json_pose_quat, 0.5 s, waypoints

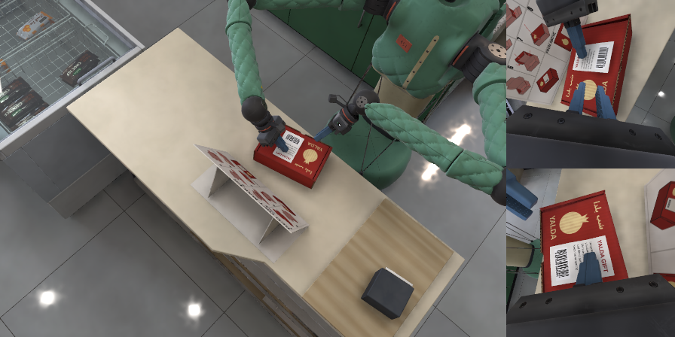R 772 -101 90, -18 62 -76, 96 27 0, 0. L 672 -31 141, 62 -30 -72, -78 -21 -59, 20. Base. Camera 1446 279 1499, -34 -26 -90, -69 72 5
{"right": {"position": [0.772, -0.101, 0.090], "rotation": [0.276, -0.569, -0.746, -0.208], "gripper": 0.000}, "left": {"position": [0.672, -0.031, 0.141], "rotation": [0.103, -0.689, 0.621, -0.359], "gripper": 0.020}, "base": [0.000, 0.000, 0.000]}

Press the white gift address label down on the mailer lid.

{"right": {"position": [0.739, -0.109, 0.100], "rotation": [0.274, -0.570, -0.747, -0.207]}, "left": {"position": [0.664, 0.093, 0.198], "rotation": [0.075, -0.781, 0.610, -0.111], "gripper": 0.060}}
